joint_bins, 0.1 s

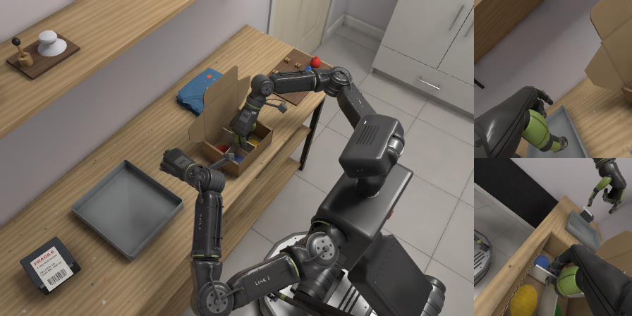R joints 94 34 -82 91 114 -67 -36, 473 -39 868, 0 3 -100, 0 100 3, 0, tips 15 39 124, 24 51 125, 7 52 125, -10 43 56, -22 42 51. L joints 109 67 -84 117 63 -65 51, 528 255 998, 41 -5 -91, -90 11 -42, 49, tips 15 -3 124, 15 -90 125, 6 -43 74, -10 -40 66, -22 -39 60. Torso joints 233. Base. Camera -9 693 2015, 33 -47 -82, -80 -61 3

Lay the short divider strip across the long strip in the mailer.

127 128 128 127 128 128 127 0 128 128 128 128 128 128 128 128 128 128 128 128 128 128 128 128 128 128 128 128 128 128 129 128 128 128 128 128 128 128 128 128 128 128 128 128 128 128 128 128 128 128
